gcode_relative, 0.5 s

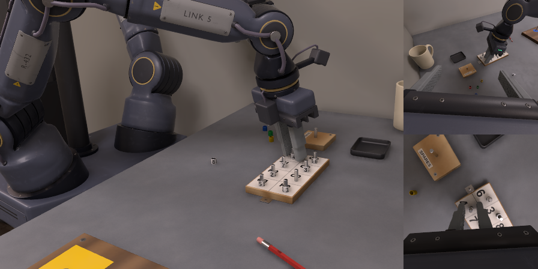R 525 82 27, 9 24 -97, 93 -36 0, 22. L 358 240 215, 81 -34 -47, -43 -90 -10, 110. Camera 858 -542 318, -62 71 -34, 76 64 -6

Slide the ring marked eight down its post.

T1 G91 G1 X-25.2 Y-14.0 Z39.0
